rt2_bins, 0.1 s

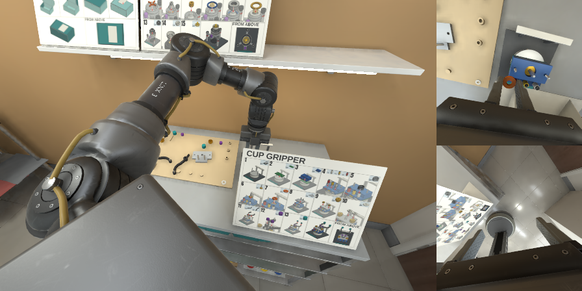R 528 -288 376, 0 0 -100, 0 -100 0, 110. L 555 284 137, -1 0 -100, 55 -83 0, 26. Base. Head 44 44. Camera 109 57 638, 52 49 -70, 69 -73 0

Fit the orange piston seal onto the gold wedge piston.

0 128 128 128 128 128 128 0 137 122 128 129 128 129 255 128 128 128 128 128
